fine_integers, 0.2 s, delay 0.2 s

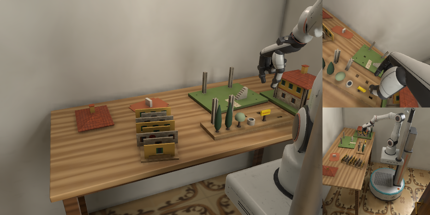R 477 -198 201, 1 0 -100, 100 0 1, 21, tips 21 37 177, 21 96 178, 9 62 106, -14 57 94, -30 55 85. Base. Camera -329 565 621, 84 -30 -46, -35 -94 -3
47716,-19781,20084,22202,22103,51,2057,2105,3692,17692,2149,9557,17792,926,6199,10587,-1367,5706,9398,-2991,5543,8490,0,0,0

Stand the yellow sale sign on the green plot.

47675,-19762,16368,22195,22098,41,2066,2114,3688,17693,2105,9597,17795,917,6182,10579,-1369,5699,9385,-3014,5541,8527,1,-2,0
